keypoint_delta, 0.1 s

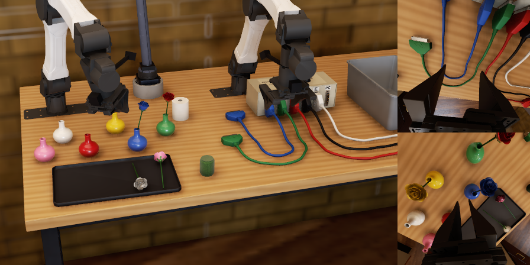R -203 729 1492, 23 95 20, 90 -12 -43, 22. L 226 739 1544, -2 100 6, 96 0 28, 75. Camera 1647, 0 47 88, 100 0 0

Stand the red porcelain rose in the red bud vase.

R503491517486504484494500514 L500500500
